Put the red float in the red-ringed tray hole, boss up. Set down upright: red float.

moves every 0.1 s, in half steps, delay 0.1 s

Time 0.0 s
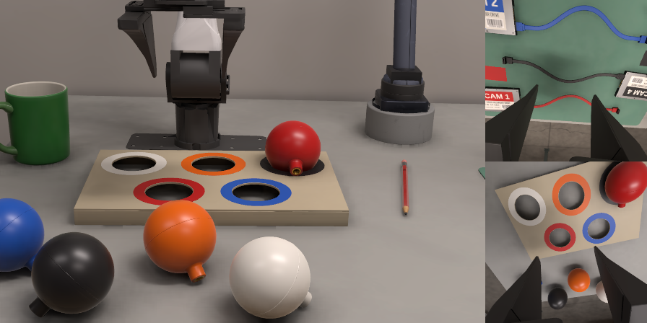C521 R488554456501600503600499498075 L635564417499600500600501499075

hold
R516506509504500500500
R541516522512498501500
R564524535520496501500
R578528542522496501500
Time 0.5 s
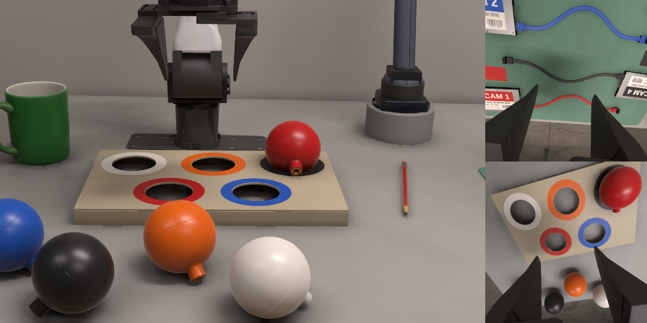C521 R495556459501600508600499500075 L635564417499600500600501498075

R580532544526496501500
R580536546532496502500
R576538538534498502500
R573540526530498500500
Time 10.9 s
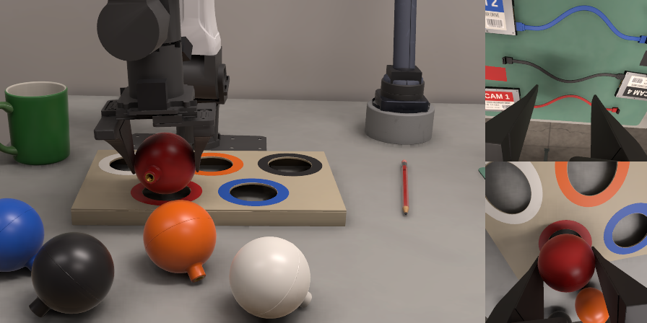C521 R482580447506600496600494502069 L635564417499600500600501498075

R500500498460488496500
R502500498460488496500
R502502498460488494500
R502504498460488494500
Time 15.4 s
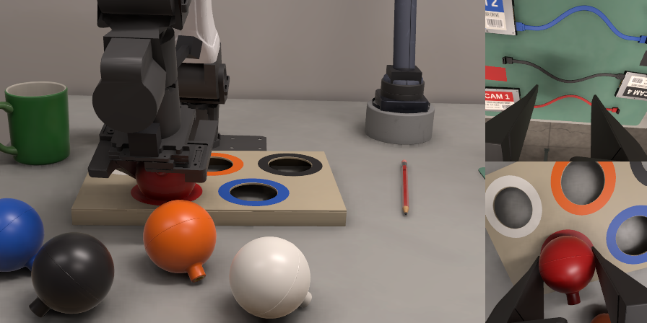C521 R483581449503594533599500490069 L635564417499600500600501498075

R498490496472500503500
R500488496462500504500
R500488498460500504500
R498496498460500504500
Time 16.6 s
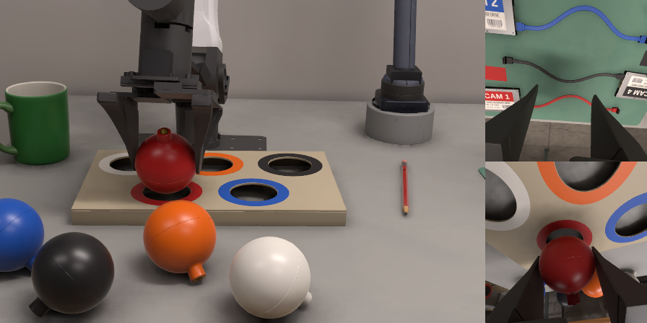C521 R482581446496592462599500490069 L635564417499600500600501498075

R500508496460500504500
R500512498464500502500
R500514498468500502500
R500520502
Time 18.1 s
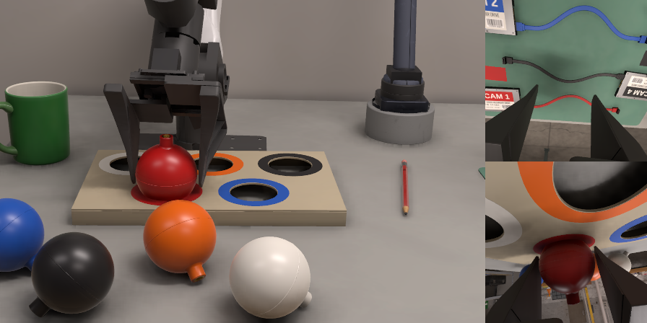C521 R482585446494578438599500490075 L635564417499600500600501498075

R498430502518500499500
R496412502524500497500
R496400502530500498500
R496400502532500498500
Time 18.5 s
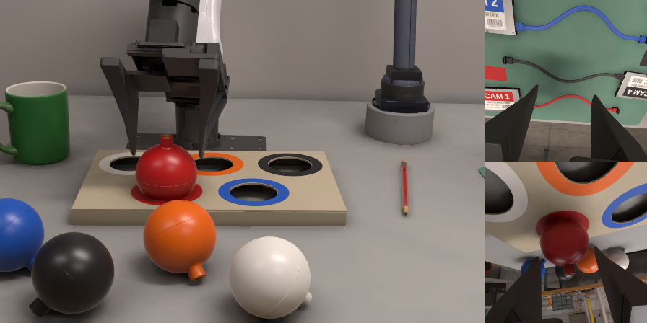C521 R482572447495586450599499489075 L635564417499600500600501498075

R498410500530500498500
R500426498524498497500
R498454498514498499500
R498478498506500500500
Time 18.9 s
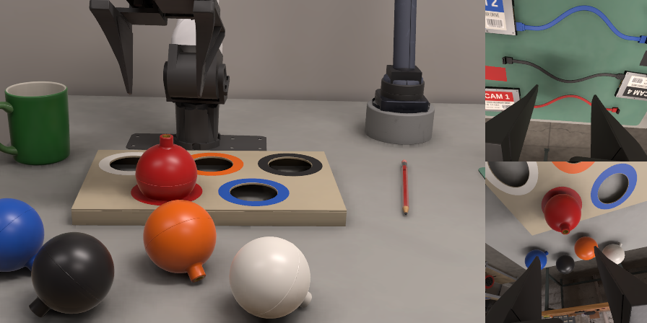C521 R482556447497594466599499490075 L635564417499600500600501498075

hold
R498496498
hold
hold
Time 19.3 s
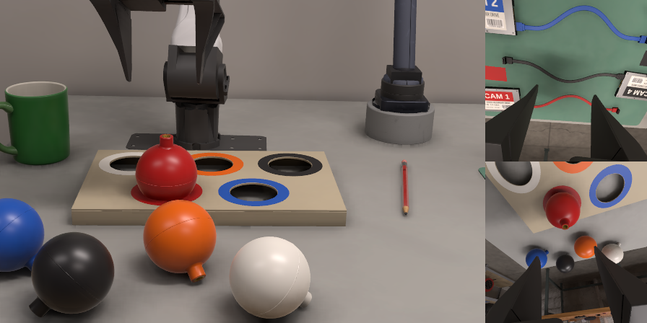C521 R482555447497594467599500490075 L635564417499600500600501498075

hold
hold
hold
hold
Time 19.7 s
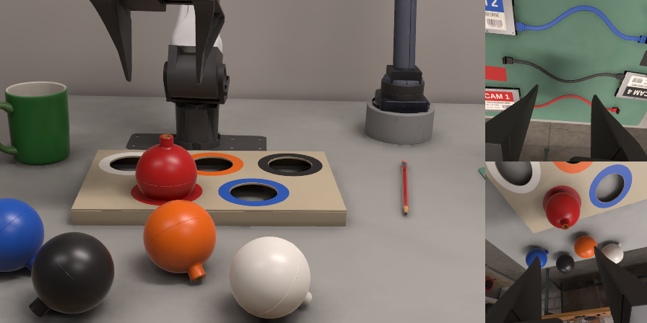C521 R482555447497594467599500490075 L635564417499600500600501498075

hold
hold
hold
hold
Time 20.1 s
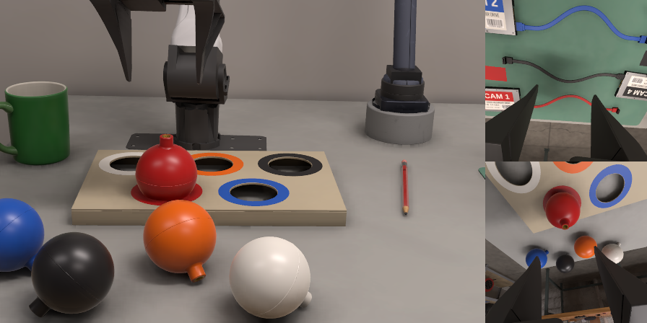C521 R482555447497594467599500490075 L635564417499600500600501498075

done
